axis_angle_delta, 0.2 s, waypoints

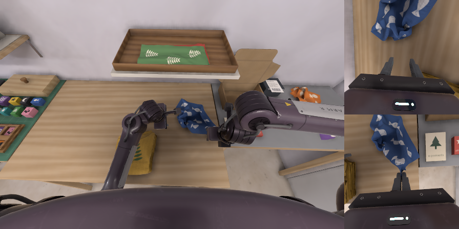R 373 -182 975, 37 0 -93, 0 -100 0, 2. L 493 31 916, 40 -21 -89, -92 -3 -40, 45. Base. Head 0 55. Camera 127 -1 1489, 57 0 -82, 0 -100 0

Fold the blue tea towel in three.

right position: -0.1 0.1 0.0; rotation: 0.46 -0.18 0.87 0.1; gripper: 0.0
left position: 0.0 0.0 0.0
base: 0.0 0.0 0.0
